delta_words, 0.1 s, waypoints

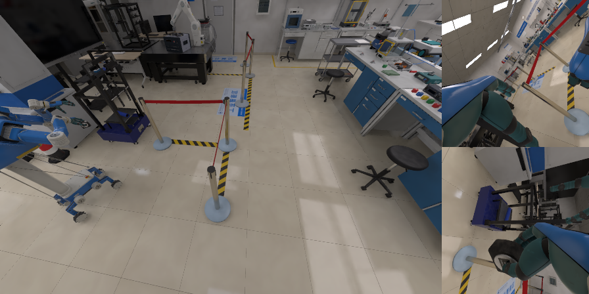R -1455 922 1196, 50 79 35, -57 0 82, 26, tips 16 23 124, 23 63 126, 4 64 125. L -1591 805 1298, 22 89 39, -74 42 -53, 96, tips 15 12 123, 21 -106 124, 4 -106 125. Base. Camera 1891, -3 75 66, 100 4 0

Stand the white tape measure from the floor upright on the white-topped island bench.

R left 4 up 1 away 3 tipaway 0 close 15t503531490i497480492m501489496 L left 4 away 3 tipaway 0 B501493494
